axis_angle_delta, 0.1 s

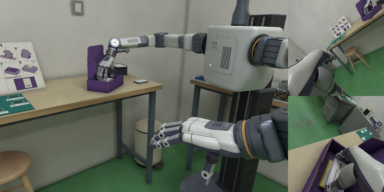R 522 -494 877, 0 0 -100, 70 71 0, 82, tips 15 -3 125, 21 95 127, 4 93 126, -13 94 122, -28 94 107. L 603 437 930, 23 -39 -89, -46 76 -45, 96, tips 15 12 123, 21 -104 125, 4 -107 126, -13 -107 122, -27 -101 104. Camera 829 751 1186, -38 -87 -31, -92 39 3

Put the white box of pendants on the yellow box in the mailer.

right position: 0.0 0.0 -1.3; rotation: -0.53 -0.44 -0.72 0.2; gripper: 6.7; thumb: 0.0 0.7 0.1; index: 0.0 -0.1 0.0; middle: 0.0 -0.4 0.0; ring: 0.0 -0.2 0.0; little: 0.0 0.1 0.0
left position: 0.0 0.0 0.0; thumb: 0.0 0.0 0.0; index: 0.0 -0.2 0.0; middle: 0.0 0.0 0.0; ring: 0.0 0.0 0.0; little: -0.1 -0.3 -0.2
